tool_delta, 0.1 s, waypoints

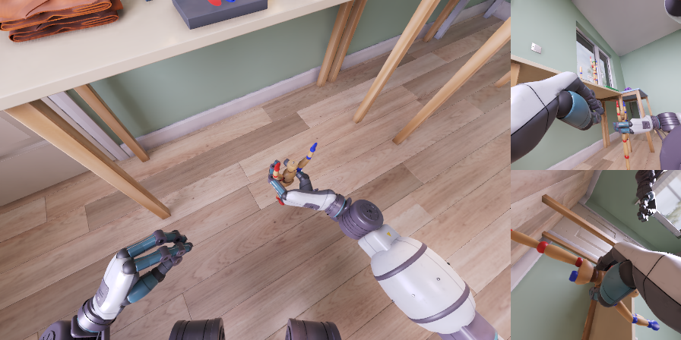R 83 548 310, -36 -2 93, -93 -11 -36, 13, tips 22 42 151, 33 74 153, 9 77 153. L -157 469 66, 75 37 55, -3 85 -53, 0, tips 21 -52 153, 34 -64 154, 9 -66 154. Base. Camera 946, 0 88 47, 100 0 0

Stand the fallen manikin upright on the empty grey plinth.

R516512487490503491495t500503500i500497500m500498500 L500500500501500501500t501499500i499502499m499501499 B501500500
